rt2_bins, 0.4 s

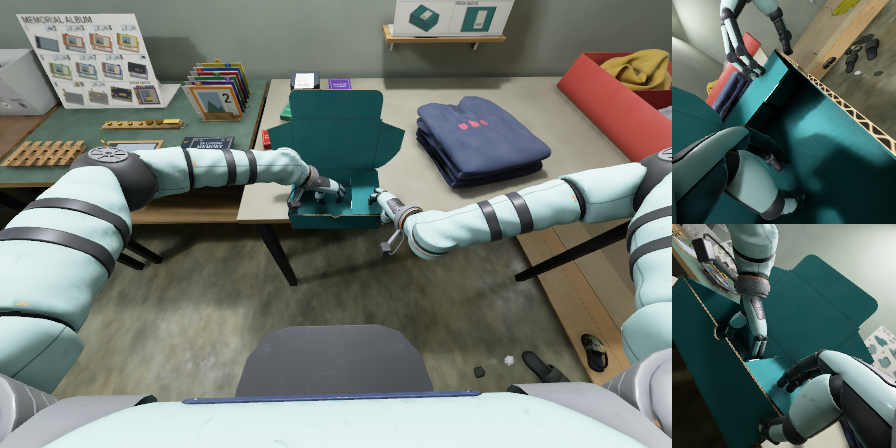R 457 -117 875, 34 17 -93, 88 28 38, 41, tips 13 15 105, 17 66 106, 3 72 105. L 540 7 815, 14 0 -99, -18 98 -2, 32, tips 13 -22 103, 17 -66 105, 3 -66 105. Base. Head -1 52. Camera 124 -3 1361, 52 -1 -85, -2 -100 0

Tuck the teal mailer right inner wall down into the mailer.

0 127 125 128 117 135 184 106 128 125 128 128 130 127 128 129 128 128 128 128 128 128 128 117 128 131 128 128 126 128 128 126 128 128 128 128 128 128
